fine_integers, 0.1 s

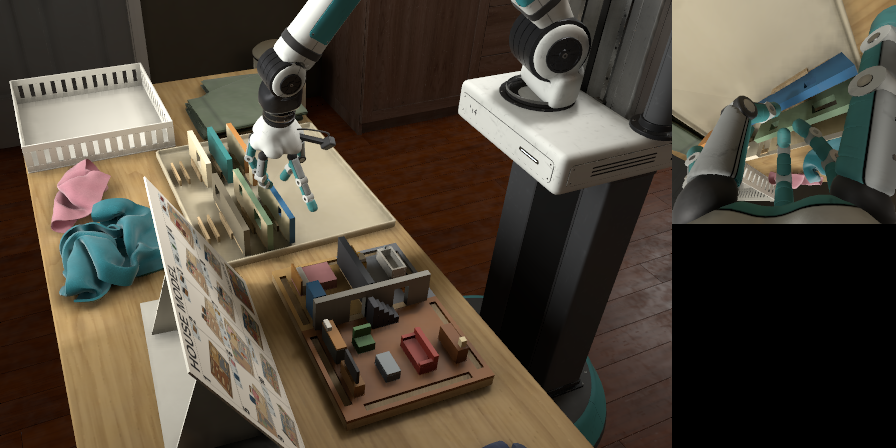R 548 -150 114, 0 -20 -98, 100 2 0, 24, tips 0 -20 147, 111 -36 131, 11 16 146, -12 16 146, -113 -37 129. Base. Camera 920 954 867, -34 -73 -60, -92 40 3
54837,-14953,11380,20888,21405,-2118,2379,0,-2001,14671,11134,-3585,13071,1129,1587,14627,-1198,1626,14632,-11251,-3671,12932,0,0,0

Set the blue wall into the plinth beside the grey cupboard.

54913,-15103,11037,20848,21348,-2160,2429,0,-1995,14673,11351,-3671,12844,1123,1586,14624,-1209,1637,14610,-11199,-3635,13006,3,-6,-4
